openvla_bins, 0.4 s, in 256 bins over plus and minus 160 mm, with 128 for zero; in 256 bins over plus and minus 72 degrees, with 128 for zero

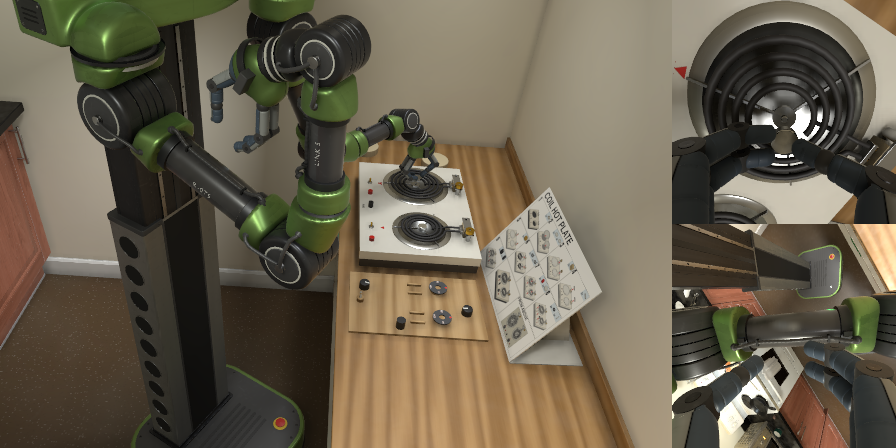R -157 -145 900, -46 53 71, 72 69 -5, 40, tips 0 -29 145, 12 28 146, -12 28 146. L 271 -153 1972, -1 79 62, 95 -19 25, 13, tips 0 15 129, 12 -15 130, -12 -14 130. Base. Camera 2049, 6 -78 -62

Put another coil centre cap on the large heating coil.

128 128 128 128 128 128 81 128 128 128 128 128 128 128 128 128 127 130 131 128 128 128 0 128 127 128 128 128 128 128 128 128 128 128 128
